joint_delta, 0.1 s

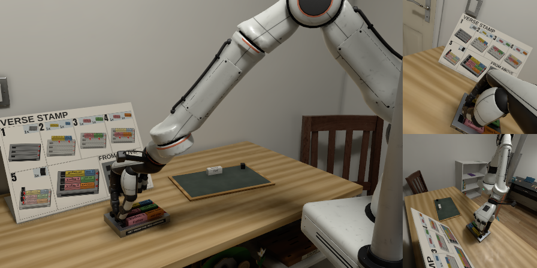R joints -64 36 106 -98 22 126, 407 594 47, -1 21 -98, 93 37 7, 2, tips 22 50 176, 22 83 177, 10 64 89, -15 61 80, -31 60 72. Torso joints 555. Camera -533 620 548, 92 -24 -29, -25 -97 2

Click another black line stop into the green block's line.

R500503501490501510498t502517494i503483494m500500500r500500500l501500500
